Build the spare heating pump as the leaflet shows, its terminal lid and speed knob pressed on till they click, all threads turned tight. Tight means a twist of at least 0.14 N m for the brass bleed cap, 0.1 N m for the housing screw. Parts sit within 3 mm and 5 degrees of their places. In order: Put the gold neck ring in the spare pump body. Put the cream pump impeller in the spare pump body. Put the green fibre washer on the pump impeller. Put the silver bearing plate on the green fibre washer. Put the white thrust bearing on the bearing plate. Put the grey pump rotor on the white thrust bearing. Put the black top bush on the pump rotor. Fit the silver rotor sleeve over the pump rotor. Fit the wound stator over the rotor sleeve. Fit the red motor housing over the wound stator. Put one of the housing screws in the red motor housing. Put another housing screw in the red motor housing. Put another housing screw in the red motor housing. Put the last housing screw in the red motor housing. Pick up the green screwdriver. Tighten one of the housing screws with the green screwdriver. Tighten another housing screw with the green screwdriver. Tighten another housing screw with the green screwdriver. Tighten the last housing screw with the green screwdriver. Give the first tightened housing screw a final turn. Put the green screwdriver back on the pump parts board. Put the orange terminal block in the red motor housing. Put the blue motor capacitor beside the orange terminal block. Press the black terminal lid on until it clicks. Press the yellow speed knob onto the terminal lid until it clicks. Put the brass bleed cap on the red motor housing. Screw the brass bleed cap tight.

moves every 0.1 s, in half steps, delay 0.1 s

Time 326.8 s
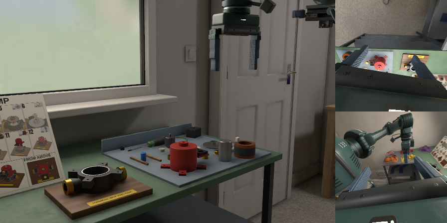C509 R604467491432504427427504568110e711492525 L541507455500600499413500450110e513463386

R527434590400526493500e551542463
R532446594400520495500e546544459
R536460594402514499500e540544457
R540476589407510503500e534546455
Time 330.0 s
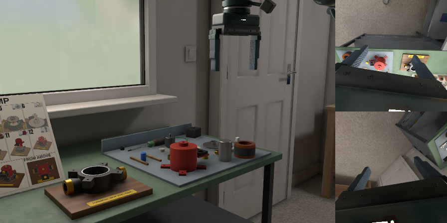C509 R708537532474593525403476490110e757507456 L541507455500600499413499450110e513463386

R548494460476520483500
R544492462479520485500
R539492466483518486500
R532492472485514487500
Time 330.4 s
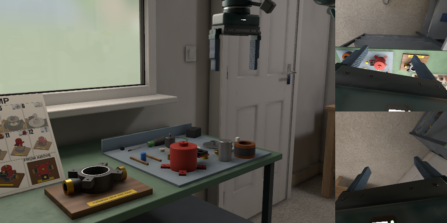C509 R719535523489599511401488509110e759504455 L541507455500600499413499450110e513463386

R527492475486512488500
R521492481490510490500
R515494486493506493500
R510496490495504497500
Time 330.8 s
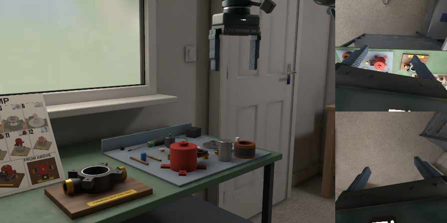C509 R725533517498600502402498519110e760502454 L541507455500600499413499450110e513463386

hold
hold
R500500500
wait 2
B501500501
B503501506
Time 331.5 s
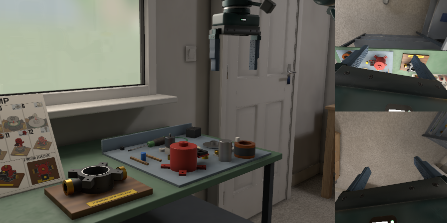C509 R726533516500600500402500521110e760501454 L541507455500600499413499450110e513463386

B507502515
B511503524
B515504533
B519506541
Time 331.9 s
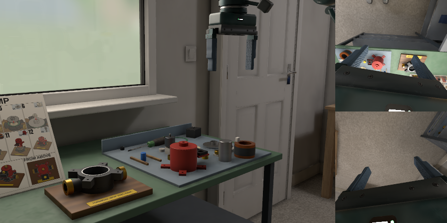C509 R720533521500600500401500517110e757501460 L538507452500600499415499447110e513463383

R500500500 B522507548
B525508555
B529509562
B532510568
